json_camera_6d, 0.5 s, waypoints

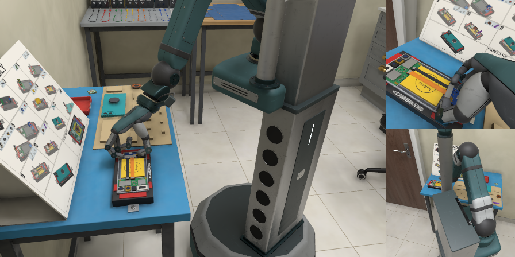R -163 78 850, 7 99 15, -97 10 -22, 22, tips 17 20 106, 17 71 108, 7 44 69. Base. Camera 542, 3 -85 -53
{"arm": {"position": [-0.163, 0.078, 0.850], "rotation": [0.228, 0.135, -0.964, -0.971, 0.103, -0.216], "gripper": 0.022, "thumb": [0.017, 0.020, 0.106], "index": [0.017, 0.071, 0.108], "middle": [0.007, 0.044, 0.069]}, "base": [0.000, 0.000, 0.000]}

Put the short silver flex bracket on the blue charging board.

{"arm": {"position": [-0.163, 0.078, 0.850], "rotation": [0.308, 0.185, -0.933, -0.949, 0.124, -0.289], "gripper": 0.022, "thumb": [0.017, 0.021, 0.108], "index": [0.016, 0.071, 0.108], "middle": [0.007, 0.043, 0.069]}, "base": [0.000, 0.000, 0.000]}
